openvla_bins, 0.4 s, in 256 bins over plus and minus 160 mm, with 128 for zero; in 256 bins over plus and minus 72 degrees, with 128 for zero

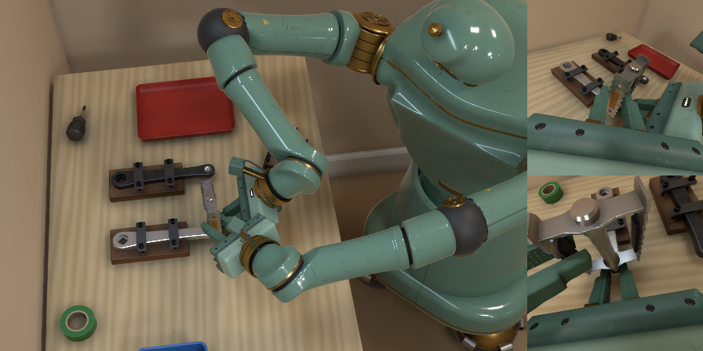R -77 91 1624, -69 49 53, -14 -81 58, 15. L -87 86 1558, -59 -34 73, 76 -55 36, 21. Camera 2216, -2 -58 -81

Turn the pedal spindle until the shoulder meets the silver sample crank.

127 128 129 128 123 121 62 129 129 128 128 127 127 45
